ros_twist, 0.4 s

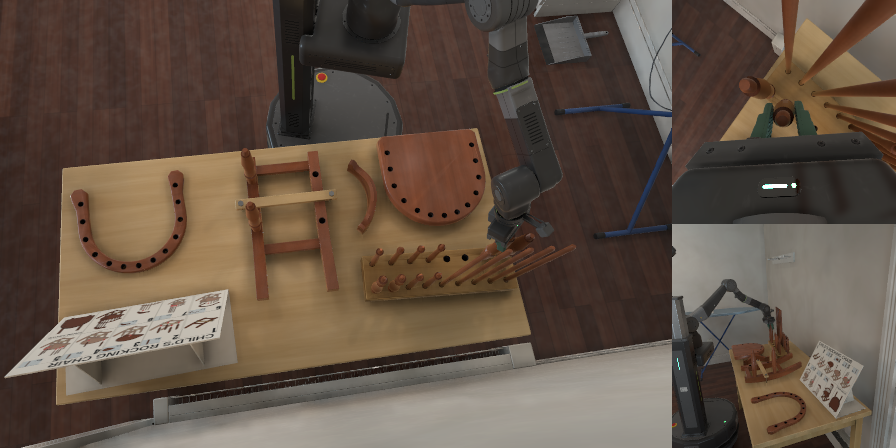R 461 -607 193, 32 -21 -93, -54 -84 0, 30. Base. Camera 6 -995 1303, 3 32 -95, 99 13 7

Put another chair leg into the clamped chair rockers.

twist: {linear: {x: -0.087, y: 0.011, z: 0.099}, angular: {x: 0.00, y: 0.00, z: -0.04}}
gripper: {position: 0.000}
cmd_vel: {linear: {x: 0.000, y: 0.000}, angular: {z: 0.000}}
